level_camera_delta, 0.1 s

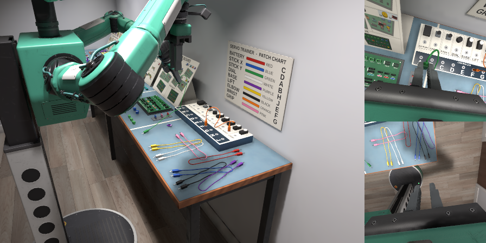R -20 215 820, -1 100 0, 44 0 -90, 19. L -22 452 1421, 39 89 23, 51 0 -86, 10. Base. Camera 669, 0 44 90, 100 0 0

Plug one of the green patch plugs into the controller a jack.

R500500500 L516541520511504479490 B500500500
